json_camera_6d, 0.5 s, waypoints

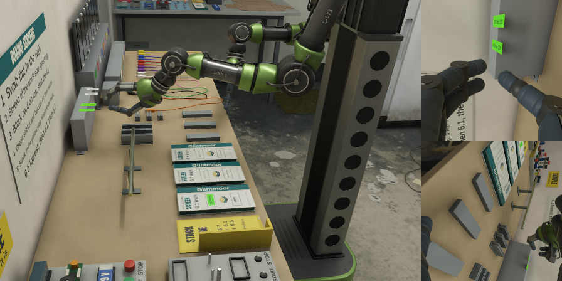R 51 -168 1402, -26 82 -51, -8 -55 -83, 126, tips 0 -76 145, 12 75 146, -12 74 147. L -299 -115 1216, -96 25 9, 26 84 48, 13, tips 0 16 146, 12 -14 147, -12 -15 147. Base. Camera 1463, 5 -87 -50
{"right": {"position": [0.051, -0.168, 1.402], "rotation": [0.962, 0.172, -0.211, -0.084, -0.550, -0.831], "gripper": 0.126, "thumb": [0.000, -0.076, 0.145], "index": [0.012, 0.075, 0.146], "middle": [-0.012, 0.074, 0.147]}, "left": {"position": [-0.299, -0.115, 1.216], "rotation": [-0.041, -0.491, 0.870, 0.259, 0.836, 0.484], "gripper": 0.013, "thumb": [0.000, 0.016, 0.146], "index": [0.012, -0.014, 0.147], "middle": [-0.012, -0.015, 0.147]}, "base": [0.000, 0.000, 0.000]}

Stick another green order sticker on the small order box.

{"right": {"position": [0.051, -0.168, 1.404], "rotation": [0.962, 0.173, -0.212, -0.085, -0.549, -0.832], "gripper": 0.126, "thumb": [0.000, -0.076, 0.145], "index": [0.012, 0.074, 0.147], "middle": [-0.012, 0.074, 0.146]}, "left": {"position": [-0.353, -0.099, 1.243], "rotation": [-0.145, -0.493, 0.858, 0.235, 0.825, 0.514], "gripper": 0.013, "thumb": [0.000, 0.016, 0.146], "index": [0.012, -0.014, 0.147], "middle": [-0.012, -0.015, 0.147]}, "base": [0.000, 0.000, 0.000]}
